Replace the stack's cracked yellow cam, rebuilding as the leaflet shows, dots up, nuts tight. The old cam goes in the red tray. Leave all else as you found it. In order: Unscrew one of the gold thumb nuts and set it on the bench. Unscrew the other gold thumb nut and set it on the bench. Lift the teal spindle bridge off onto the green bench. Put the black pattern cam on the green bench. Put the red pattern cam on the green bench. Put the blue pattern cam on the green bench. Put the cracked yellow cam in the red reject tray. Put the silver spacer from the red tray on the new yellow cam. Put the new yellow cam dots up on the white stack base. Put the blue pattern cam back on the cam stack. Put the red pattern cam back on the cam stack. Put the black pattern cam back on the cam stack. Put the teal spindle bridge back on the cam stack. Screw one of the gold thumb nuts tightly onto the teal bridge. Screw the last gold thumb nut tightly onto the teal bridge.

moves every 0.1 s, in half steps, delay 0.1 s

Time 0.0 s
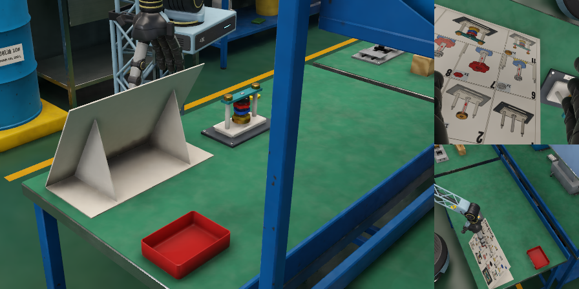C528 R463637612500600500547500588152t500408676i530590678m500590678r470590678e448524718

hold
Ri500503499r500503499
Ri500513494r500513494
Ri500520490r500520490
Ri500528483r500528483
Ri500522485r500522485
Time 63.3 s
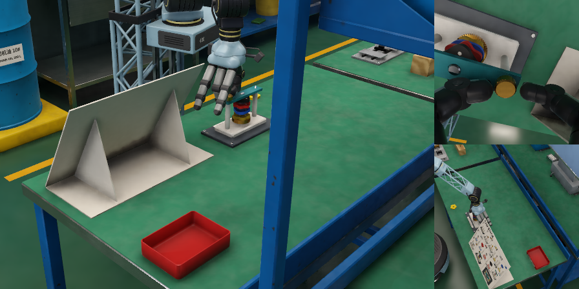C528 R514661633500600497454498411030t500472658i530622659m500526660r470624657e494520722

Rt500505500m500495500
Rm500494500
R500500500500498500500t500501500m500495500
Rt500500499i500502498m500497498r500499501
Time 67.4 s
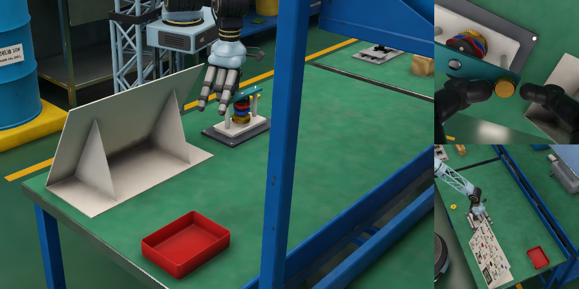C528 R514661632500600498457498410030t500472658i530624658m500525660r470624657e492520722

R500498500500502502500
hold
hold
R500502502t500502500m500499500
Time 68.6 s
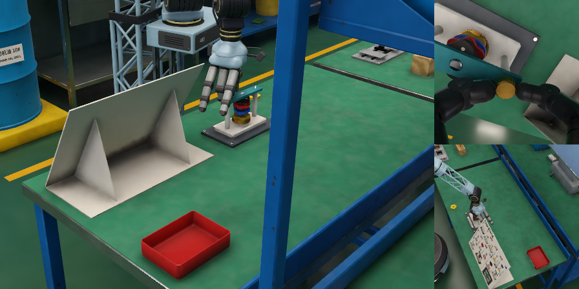C528 R514661632499600497472497404020t500476657i530621660m500520659r470621660e492520722

R500500498500402500500t500509497i500492506m500488495r500492506
R500500498500402500500i500492506r500492506e453504486
R500500498500402500500i500492506r500492505
R502500496500402500500i500492505m500488495r500492505
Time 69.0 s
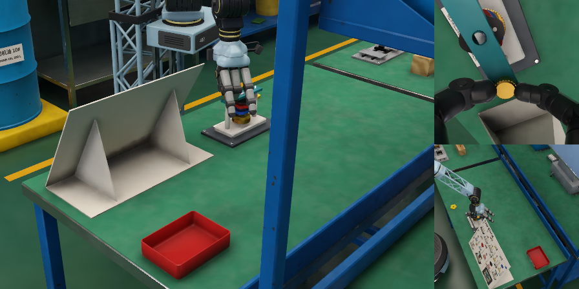C528 R514661632501600497540497409019t500477657i530612667m500519659r470611668e485520720

R502502496500402500500i500495503r500492505
R502502496502404498500r500492505
R502502498502404500500i500496502r500493504
R504502498500402500500
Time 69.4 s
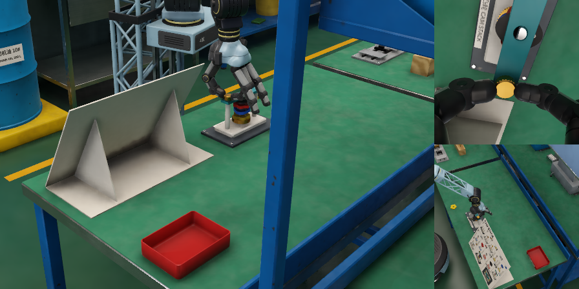C528 R515661632503600499590497456019t500477657i530606671m500518659r470601674e476521717

R504502498500402500500i500495503
R502502498500424500500i500495502r500498501
R502502496500462500500
hold
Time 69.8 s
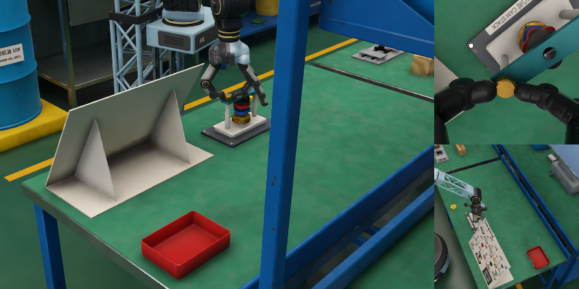C528 R515661632502600500599498514019t500477657i530599674m500519659r470598675e470523715

R502502496502500498500i500496502r500499500
hold
hold
Rr500498501
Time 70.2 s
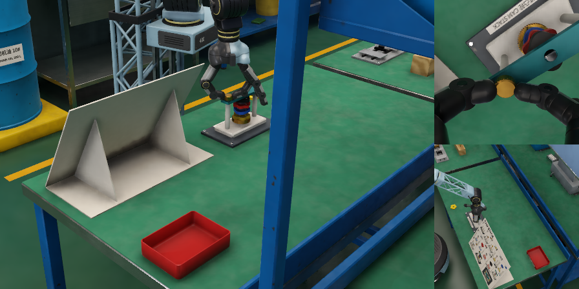C528 R515661632503600501599497516018t500477658i530595676m500518659r470597676e469524714

Rt500504498m500494497r500499500
Rt500501500i500501499m500499500r500501500
R502500498500504500500t500499500m500501500r500501500
Rr500501500
R502500498500524500500t500499500i500501500m500501500e506500500
R500500498500560500500t500499500
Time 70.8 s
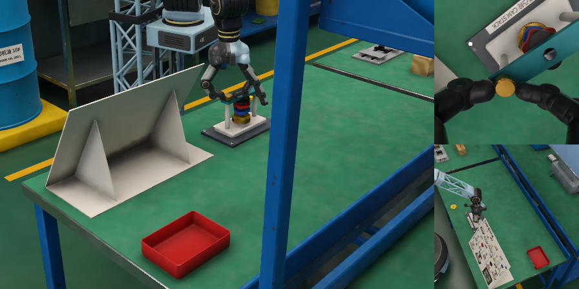C528 R515661632503600500599497514022t500475658i530596676m500520659r470597676e469524714

R500500498500588500500t500496500m500504500
R500500500500598500500t500495500m500504500
R498500502500600500500m500503500
R498500502500598500500i500501499r500501499
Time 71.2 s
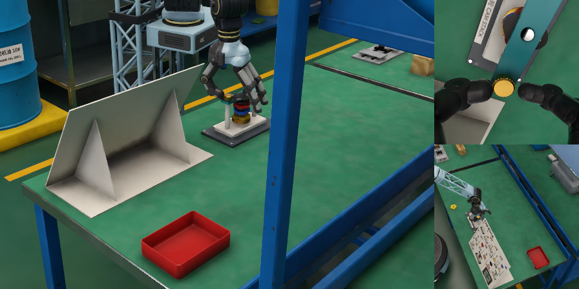C528 R515661632503600499589497455029t500471658i530596676m500524660r470597676e475522716

R498500502500598500500t500501500i500515492m500501500r500514492e535494513
R498500502500598500500i500520488r500520487
R496500502500598500500i500520487m500501500r500520487
R500500504500596500500i500512491r500515489
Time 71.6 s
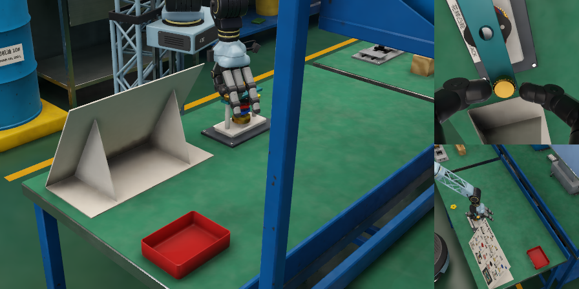C528 R514661632502600497538497408030t500471658i530611668m500525660r470611667e482520719

R500500502502596500500i500510492r500509493
R500500502502596500500r500505495
R500500502500592500500i500504496r500503497
R500500502500558502500
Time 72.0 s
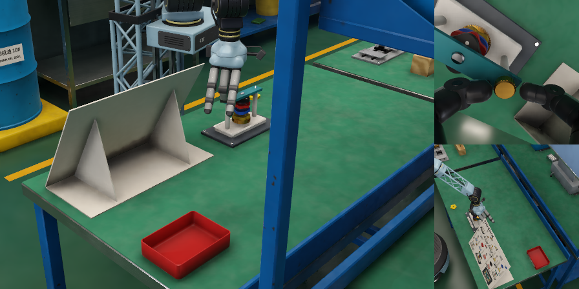C528 R514661632500600498470498405030t500472658i530623658m500525660r470623658e490520721

R500498500500522502500i500501499
hold
hold
R500500502t500502500m500499500
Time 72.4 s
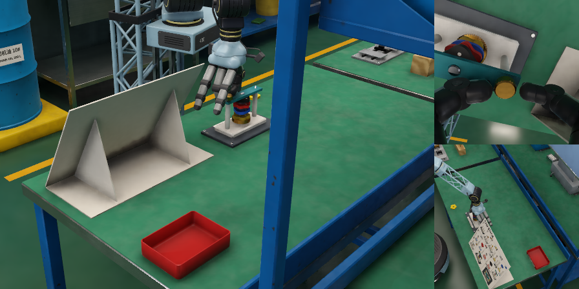C528 R514661632499600498454498411030t500472658i530625657m500525660r470624657e494520722

Rt500505500m500495500
R498500500500498500500
R498500500t500504500m500495500
R498500500500498500500t500499500m500500501
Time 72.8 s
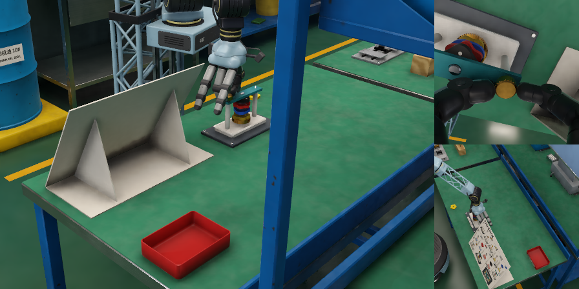C528 R514661633499600498455498411023t500475658i530625657m500521660r470624657e494520722

R500500500500490500500t500502499i500497502m500496498r500498502
R500500500500460500500t500505497i500493506m500490495r500494505e476498495
R500500498500426500500t500508496i500493506m500487493r500493506
R500500498500406500500i500492506r500492506
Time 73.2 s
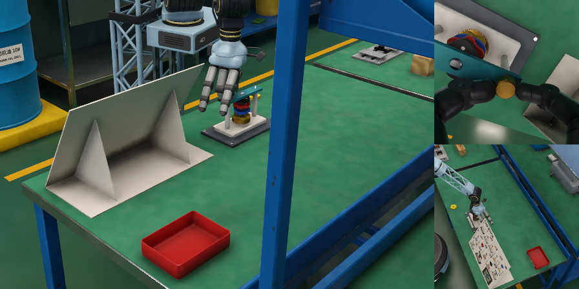C528 R514661633499600498472497404020t500476657i530620661m500519659r470621660e492520722

R502500498500402500500t500509496i500492506m500487494r500492506
R502500498500402500500t500509497i500492506r500492506
R500500498500402498500i500492505r500492505
R502500498500402498500i500492505r500492505
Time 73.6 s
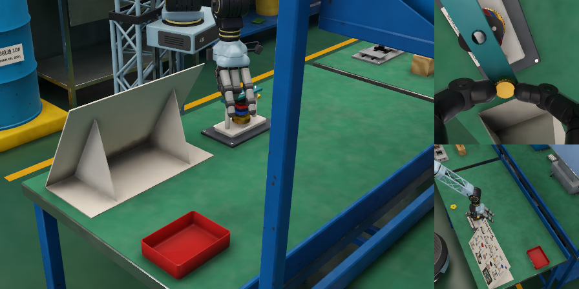C528 R514661632501600497540497408019t500476657i530611668m500518659r470612667e485520720

R502502498500402500500i500492505r500492505
R502502498500402500500i500492505r500492505e457510484
R502502500500402500500i500493504r500492504
R502502500500404500500i500496502r500493504
